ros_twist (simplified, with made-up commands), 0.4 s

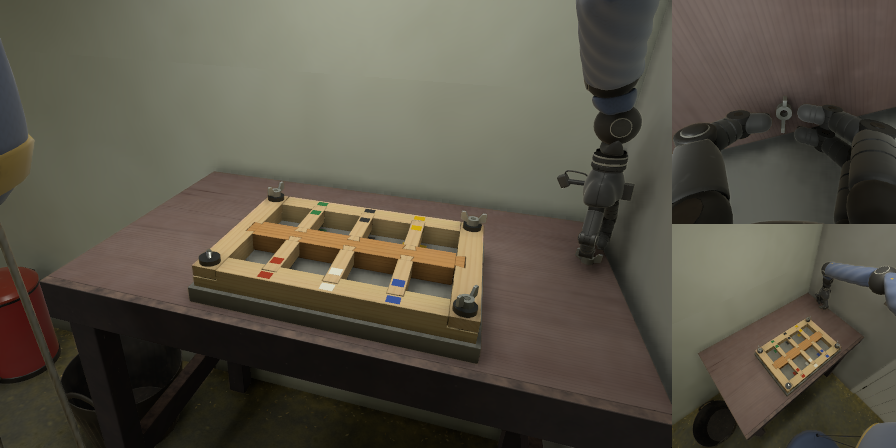R 736 -902 30, -4 -6 -100, 85 -52 0, 28, tips 0 -26 159, 15 25 160, -15 24 160. Base. Camera -166 -458 499, 89 9 -45, 12 -99 3

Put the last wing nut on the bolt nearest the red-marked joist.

twist: {linear: {x: 0.001, y: 0.001, z: -0.056}, angular: {x: 0.00, y: 0.00, z: 0.00}}
gripper: {position: 0.020}
thumb: {thumb_x: 0.000, thumb_y: 0.008, thumb_z: 0.001}
index: {index_x: 0.000, index_y: -0.010, index_z: 0.000}
middle: {middle_x: 0.000, middle_y: -0.012, middle_z: 0.000}
cmd_vel: {linear: {x: 0.000, y: 0.000}, angular: {z: 0.000}}
